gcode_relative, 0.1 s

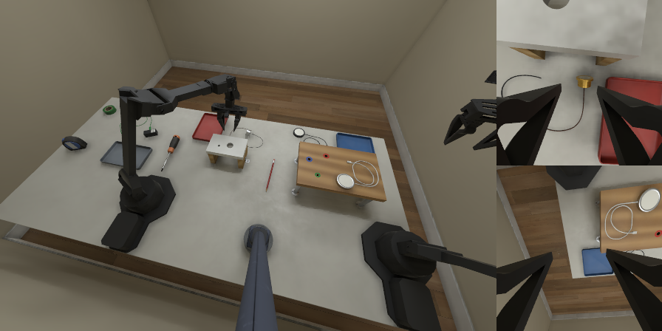R 301 -471 1101, 3 -1 -100, 5 100 -1, 66. L 429 220 874, -31 1 -95, -4 100 2, 44. Camera -93 15 1434, 52 11 -85, 22 -98 0

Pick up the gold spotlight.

T2 G91 G1 X1.2 Y2.3 Z-9.4 A0.0 B0.1 C-0.1 S44.0
